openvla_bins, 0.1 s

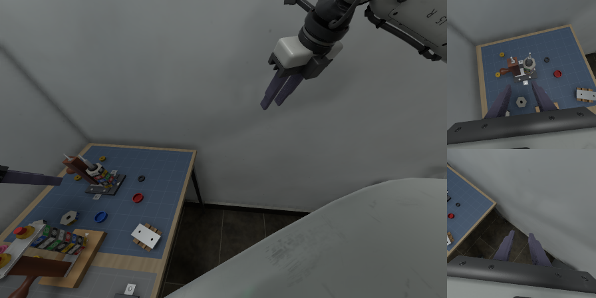R 138 -133 422, -16 37 92, 91 -32 28, 39. L -513 88 429, 7 30 95, 99 12 -11, 56. Base. Head -25 48. Camera 1359, 0 -67 -74

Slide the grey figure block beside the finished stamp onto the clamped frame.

128 128 128 128 128 128 77 123 146 136 127 145 147 112 128 128 128 128 128
